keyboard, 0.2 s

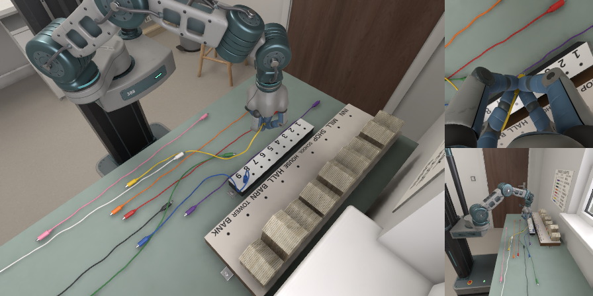R 95 559 504, 4 99 13, 81 4 -59, 5, tips 0 -11 154, 10 0 153, 0 13 154, -14 0 156. Camera 1404, -4 80 60, 100 5 0

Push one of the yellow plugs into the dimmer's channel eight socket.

> a12 r1 s12 k5 q6 j2 x5
